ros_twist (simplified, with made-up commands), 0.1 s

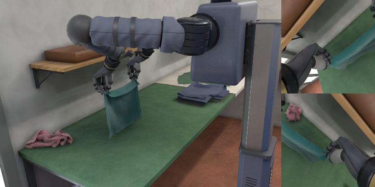R 541 -142 264, 0 0 -100, 100 8 0, 0, tips 16 45 122, 21 58 126, 4 54 124, -13 51 121, -28 53 109. L 546 86 264, -1 1 -100, -99 13 1, 0, tips 17 -46 122, 21 -58 126, 5 -54 124, -12 -51 122, -28 -53 109. Base. Camera -252 993 647, 53 -79 -32, -84 -54 -5

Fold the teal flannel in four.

right_twist: {linear: {x: 0.000, y: 0.000, z: 0.000}, angular: {x: 0.00, y: 0.00, z: 0.00}}
right_gripper: {position: 0.000}
right_thumb: {thumb_x: 0.000, thumb_y: 0.000, thumb_z: 0.000}
right_index: {index_x: 0.000, index_y: 0.000, index_z: 0.000}
right_middle: {middle_x: 0.000, middle_y: 0.000, middle_z: 0.000}
right_ring: {ring_x: 0.000, ring_y: 0.000, ring_z: 0.000}
right_little: {little_x: 0.000, little_y: 0.000, little_z: 0.000}
left_twist: {linear: {x: 0.001, y: -0.001, z: 0.003}, angular: {x: 0.00, y: 0.00, z: 0.00}}
left_gripper: {position: 0.000}
left_thumb: {thumb_x: 0.000, thumb_y: 0.000, thumb_z: 0.000}
left_index: {index_x: 0.000, index_y: 0.000, index_z: 0.000}
left_middle: {middle_x: 0.000, middle_y: 0.000, middle_z: 0.000}
left_ring: {ring_x: 0.000, ring_y: 0.000, ring_z: 0.000}
left_little: {little_x: 0.000, little_y: 0.000, little_z: 0.000}
cmd_vel: {linear: {x: 0.000, y: 0.000}, angular: {z: 0.00}}
